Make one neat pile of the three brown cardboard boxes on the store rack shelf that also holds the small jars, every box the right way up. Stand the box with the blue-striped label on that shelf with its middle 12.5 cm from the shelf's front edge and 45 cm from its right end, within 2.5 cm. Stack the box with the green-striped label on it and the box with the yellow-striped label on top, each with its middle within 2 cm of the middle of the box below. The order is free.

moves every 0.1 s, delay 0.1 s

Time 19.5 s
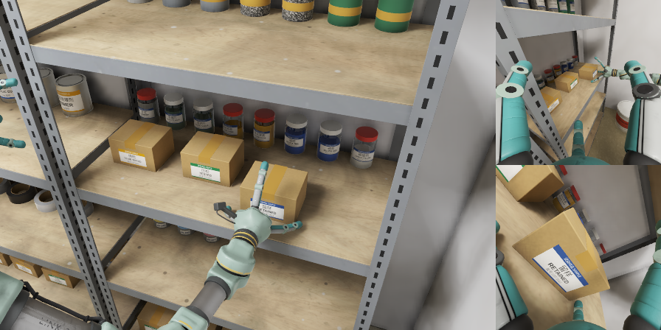C537 R510677451531502595583450475142t500391627i595555629m406554630e455666336 L366618454598507519520458412142t500582647i571459647m429459647e262666446

R440487500499501500500
R431486511e500498489
R428487518e501499501
R429490524500501500500e499504513
R433491530500501500500
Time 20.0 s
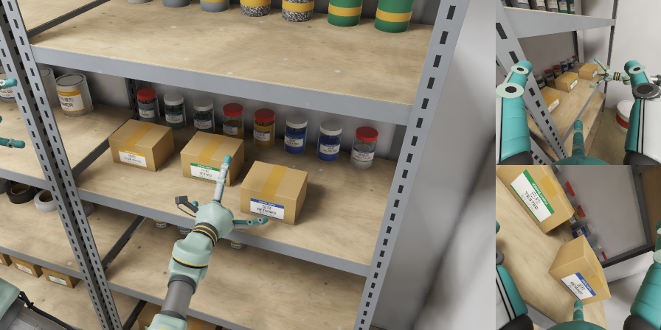C537 R485672453532503595583450474142t500391627i595555629m406554630e454666327 L366618454598507519520458412142t500582647i571459647m429459647e262666446

R442497539
R453501548
R470507555
R485511556499500500500e485514559
R496511546e489508549
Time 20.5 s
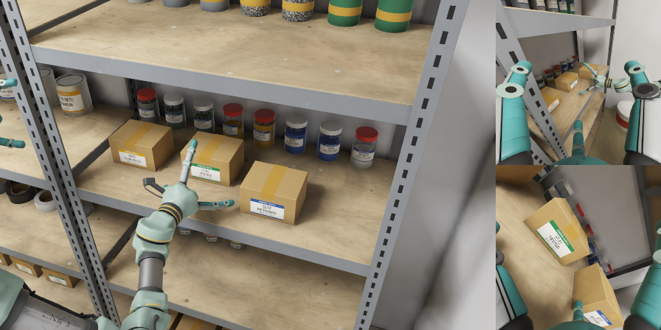C537 R466673470533503594582450473142t500391627i595555629m406554630e450672341 L366618454598507519520458412142t500582647i571459647m429459647e262666446

R500508533e493503536
R501504517500500500500e496501521
hold
R500499501
hold
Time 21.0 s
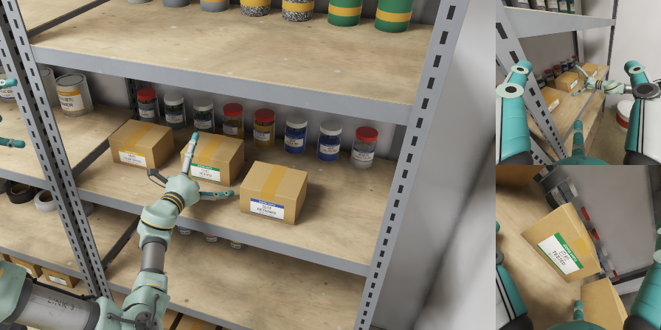C537 R466676481533504594582450473142t500391627i595555629m406554630e446674354 L366618454598507519520458412142t500582647i571459647m429459647e262666446

hold
hold
R503500512t500505504i495497503m505497503
R508501523
R511501532i495497503m505497503
R511501532t500505504i495497503m505497503
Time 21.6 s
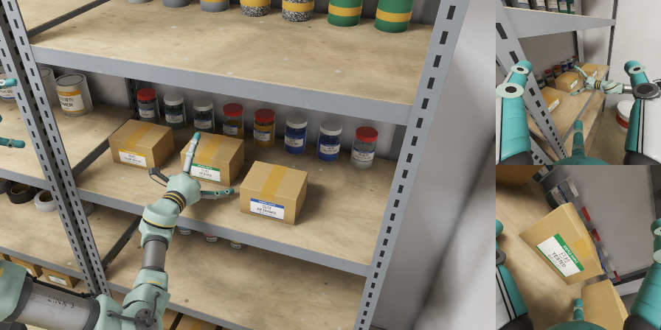C537 R467676483533504594582450473142t500394630i590552632m410552633e446674357 L366618454598507519520458412142t500582647i571459647m429459647e262666446

R508500525t500506505i495497504m505497504
R505499516i495497504m505497504
Rt500505504i496498504
R500498502t500505504i496498504m499501500
Rt500500499i496498504m498501499
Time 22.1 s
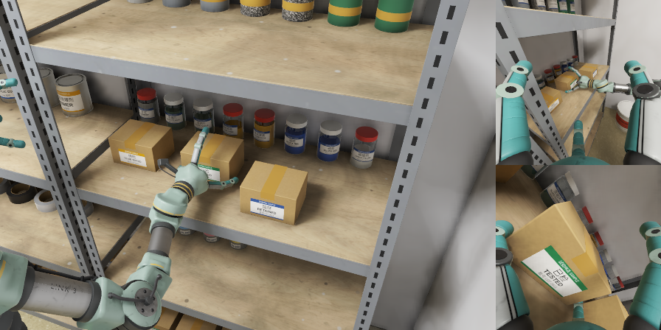C537 R470677493533504594582450473142t500401635i583548637m416549637e443673367 L366618454598507519520458412142t500582647i571459647m429459647e262666446

Rt500499499i495497504
Ri494496504
Ri493496504
Ri494496504
R499498499
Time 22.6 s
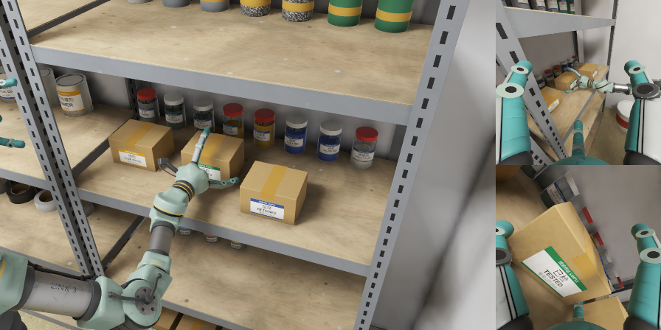C537 R470677493533504594582450473142t500400635i576544643m414550636e443673368 L366618454598507519520458412142t500582647i571459647m429459647e262666446

Ri496498502
Ri496498501
Ri496498501
Ri495497501
Ri495497500
hold
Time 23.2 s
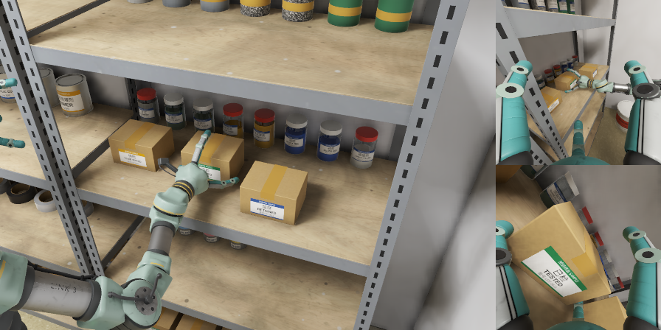C537 R470677493533504594582450473142t500400635i569540647m414550636e443673368 L366618454598507519520458412142t500582647i571459647m429459647e262666446

Ri496498500
Ri496498500
Ri496497500
Ri496497500
Ri496498500
Ri496498500
Ri496498500
Ri496497500
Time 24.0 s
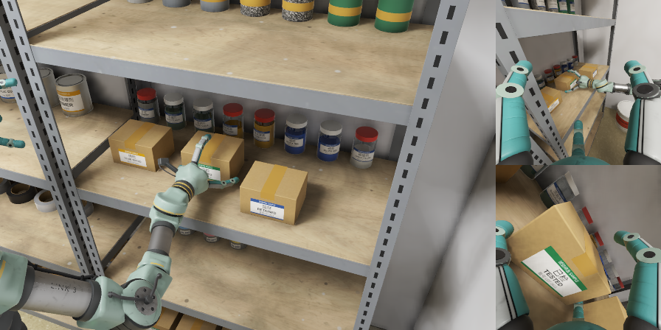C537 R470677493533504594582450473142t500400635i557533647m414550636e443673368 L366618454598507519520458412142t500582647i571459647m429459647e262666446

Ri496497500
Ri496497500
Ri495498500
Ri495498500
Ri495498500
Ri496497500
